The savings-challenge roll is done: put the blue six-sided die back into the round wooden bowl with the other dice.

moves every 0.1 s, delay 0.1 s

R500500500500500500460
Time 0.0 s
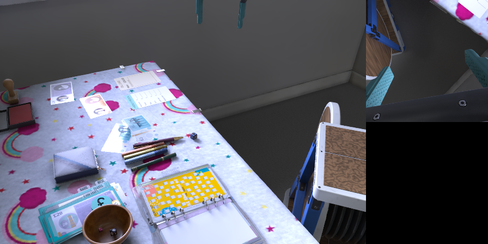C536 R526586491500600500406500533110

R499502496500501500460
R496506489500503500460
R493511479500505500500
R490515470500507500460
R488519463500508500470
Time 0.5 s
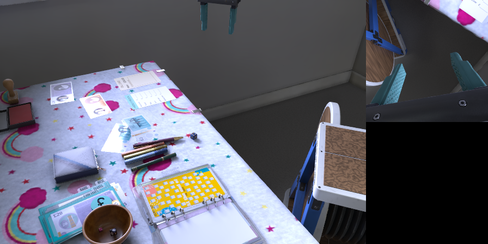C536 R524590484500600500408500539057

R486521459500508500500
R485522457500508500500
R485522457500508500500
R486523458499507500500
R486525458499507501500
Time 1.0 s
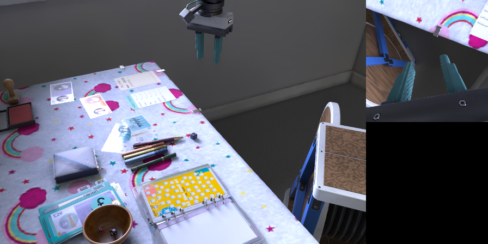C536 R516602461500600501415500553040

R486527459500508501500
R487529461500508500500
R488531465499508500500
R490533469499508500500
R492532477500507500500
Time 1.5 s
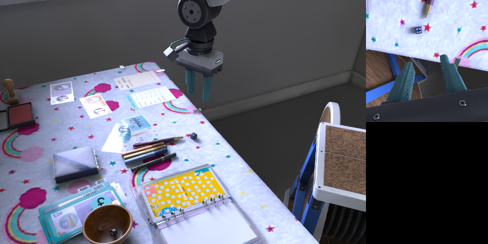C536 R510618439500600500424500565040

R495529485500505500500
R498522492500503500500
R499515496
R500508499
hold
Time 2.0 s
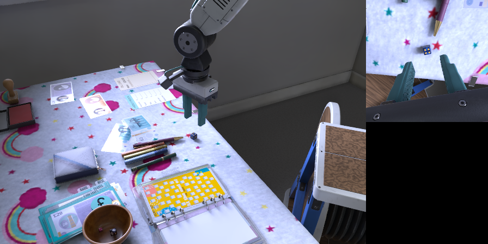C536 R508631433501600500429500570040

R500500501
hold
hold
R500503500
R499510500500501501500
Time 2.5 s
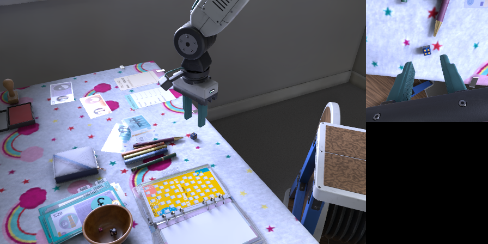C536 R508632433500600500429500570040

R499516500
R499520500500501500500
R499520500500502500500
R499516500
R500511500
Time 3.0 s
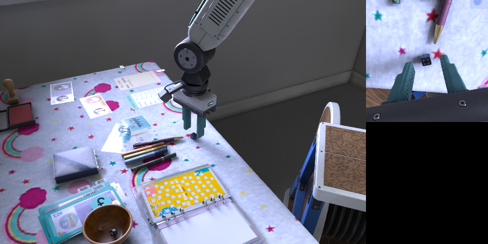C536 R507641433500600500430500572040

R500507500
hold
R500501500
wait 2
R500500500500500500460
hold
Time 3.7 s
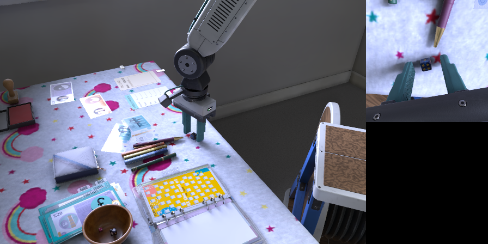C536 R507644433500600500430500572040

hold
hold
hold
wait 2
R501495500
R501487500
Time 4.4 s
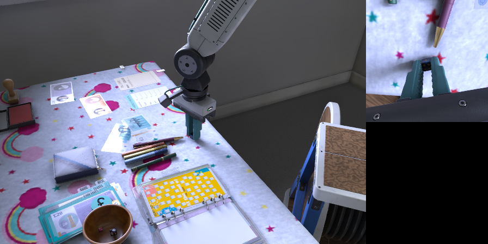C536 R507644433500600500430500572013

R499476498499501500500
R497466495
R492462487500501500500
R486464477500502500500
R481473467500503499500
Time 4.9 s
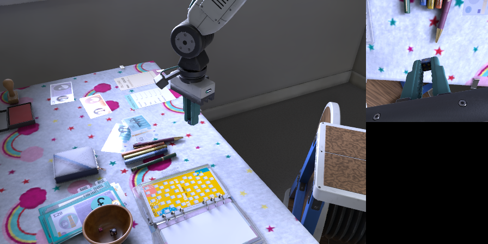C536 R505630430499600500432500573013

R478484461500503499500
R475493458500502500500
R474498457499502501500
R475500457499503500500
R475500457
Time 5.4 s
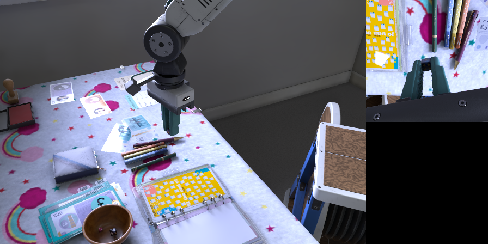C536 R492621406500600500436500577013

R474500457500502500500
R474500457500503501500
R475500457499503501500
R475499457499502500500
R475500457500502500500
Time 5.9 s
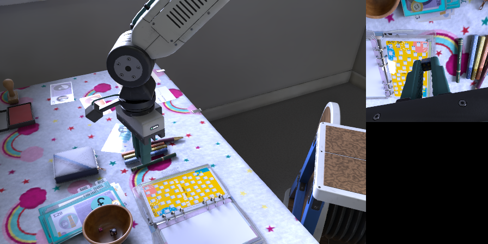C536 R478621382500600500440500580013

R474500457500502500500
R475502459499503500500
R477503461
R480505466500502501500
R484509473500502501500
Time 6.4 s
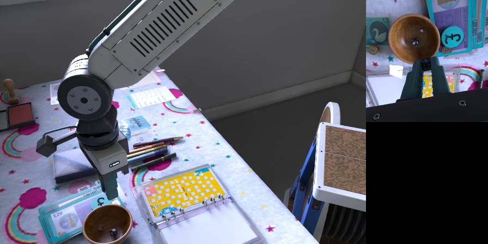C536 R465622359500600500443500582013

R490511483
R495510492
R498506497
hold
hold
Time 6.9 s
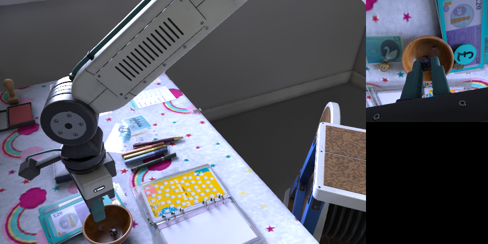C536 R461627352500600500444500583013

R500501500
R501508500500498499500
R502516499500495499500
R502521498500494500500
R501522498500495500500
R501520499500497500500
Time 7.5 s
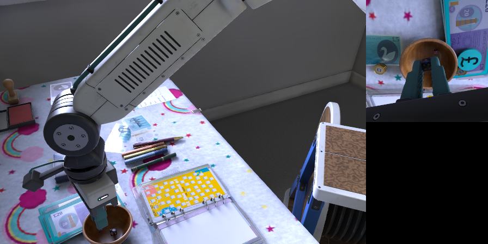C536 R461633351500600500439500579013

R501516500
R500510500
R500506500
hold
R500500500
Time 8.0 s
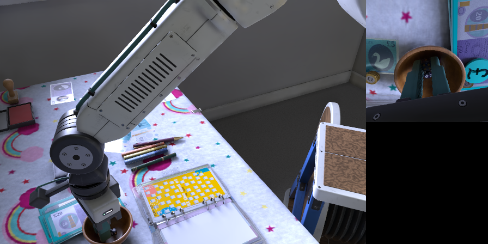C536 R461641351500600500437500578013

hold
hold
R500500500500500500510
R500500500500500500505
hold
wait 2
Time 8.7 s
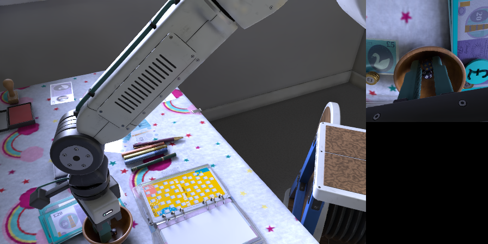C536 R461641351500600500437500578018

hold
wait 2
R501489501500500500521
R502476502
R503464503
R505458503
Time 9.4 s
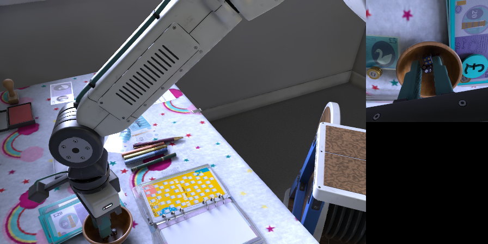C536 R462637352500600500437500578018

R509456503
R515458503
R521464504
R525473504
R524481503501500500500
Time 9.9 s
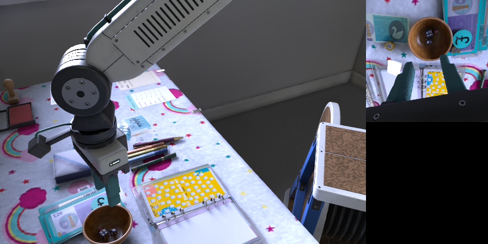C536 R468613354500600500437500578039

R520486502
R514491501500500500500
R509494501
R504497501
hold
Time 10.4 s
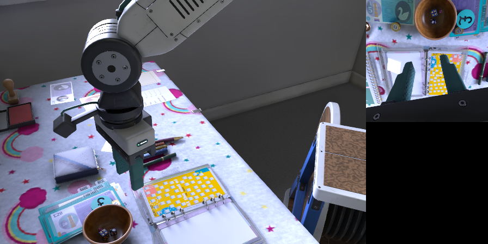C536 R478606355500600500437500578039

hold
hold
hold
hold
hold
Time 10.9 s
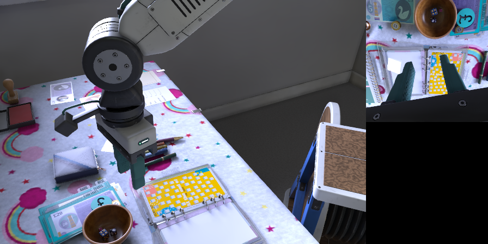C536 R478606355500600500437500578039

hold
hold
hold
hold
hold
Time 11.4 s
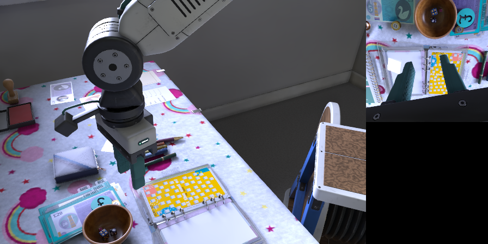C536 R478606355500600500437500578039

done
